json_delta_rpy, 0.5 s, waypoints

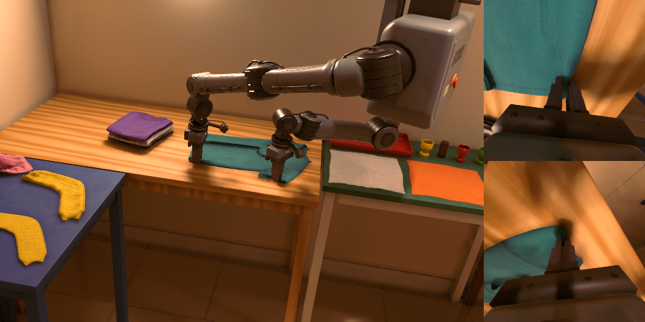R 354 70 815, 2 0 -100, 14 99 0, 4. L 640 143 814, 5 -4 -100, -41 91 -6, 14. Base. Camera -258 1356 1628, 45 -76 -47, -84 -54 7

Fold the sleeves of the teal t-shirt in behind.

{"right": {"position": {"x": -1.1, "y": -0.6, "z": -2.0}, "rotation": {"roll": -0.1, "pitch": 0.1, "yaw": 0.2}, "grip": 0.00}, "left": {"position": {"x": 1.4, "y": -5.9, "z": -1.9}, "rotation": {"roll": 0.3, "pitch": 0.3, "yaw": 0.0}, "grip": 0.07}, "base": {"forward": 0.1, "left": -0.1, "turn_left": 0.0}}
